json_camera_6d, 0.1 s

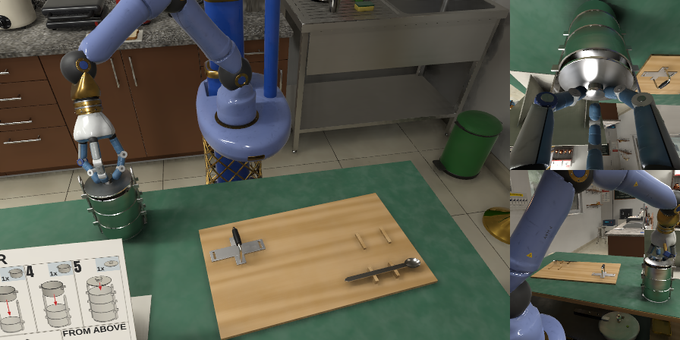R -353 15 891, 16 97 19, 95 -10 -30, 25, tips 0 -22 147, 20 12 146, -14 8 144. Base. Camera 800, 0 -74 -67
{"arm": {"position": [-0.353, 0.015, 0.891], "rotation": [0.271, -0.226, 0.936, 0.949, -0.100, -0.299], "gripper": 0.025, "thumb": [0.000, -0.022, 0.147], "index": [0.020, 0.012, 0.146], "middle": [-0.014, 0.008, 0.144]}, "base": [0.000, 0.000, 0.000]}

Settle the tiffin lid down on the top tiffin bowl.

{"arm": {"position": [-0.354, 0.014, 0.891], "rotation": [0.268, -0.254, 0.929, 0.951, -0.087, -0.298], "gripper": 0.010, "thumb": [0.000, -0.015, 0.144], "index": [0.014, 0.005, 0.143], "middle": [-0.013, 0.008, 0.144]}, "base": [0.000, 0.000, 0.000]}
